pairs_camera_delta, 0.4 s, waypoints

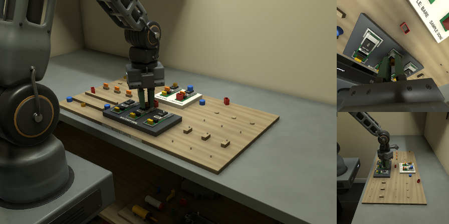R -61 -29 916, 2 90 44, 97 -12 20, 13. Base. Camera 426, -2 -90 -43

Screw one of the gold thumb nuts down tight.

position x=-1 y=+0 z=+0 rotation rx=+1.2 ry=+49.1 rz=+23.7 grip=-13 | base forward=+0 left=+0 turn_left=+0.0
